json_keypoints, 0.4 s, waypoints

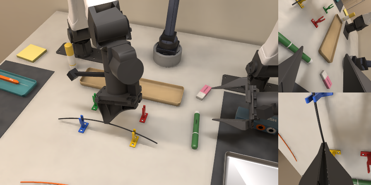R 365 -75 61, 30 16 -94, -95 1 -30, 3. L 268 187 108, -4 -93 -37, -72 -23 66, 75. Camera 742 140 604, -66 -22 -72, -31 95 -1
{"right": {"points": [329.7, -94.0, 174.0, 375.9, -75.0, 64.4, 354.2, -74.7, 57.6]}, "left": {"points": [272.6, 298.1, 152.5, 234.2, 175.5, 139.4, 302.2, 197.8, 76.9]}}

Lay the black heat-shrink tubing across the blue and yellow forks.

{"right": {"points": [329.9, -90.7, 164.3, 376.0, -71.7, 54.6, 354.9, -71.5, 48.0]}, "left": {"points": [272.6, 298.0, 152.5, 234.3, 175.5, 139.4, 302.3, 197.7, 76.9]}}
